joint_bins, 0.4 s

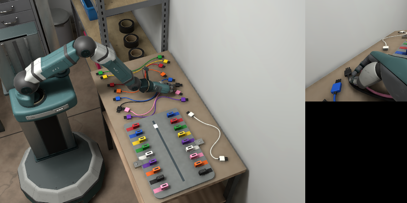R joints -79 55 95 -34 68, 155 713 21, -44 71 -55, 85 52 0, 0, tips 15 37 124, 16 55 125, 6 43 72. Torso joints 563. Base. Camera 1331 117 1434, -60 25 -76, 39 92 0

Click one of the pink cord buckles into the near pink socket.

131 128 137 119 129 0 128 128 128 128 128 128 128 129 129 128 128 128 128
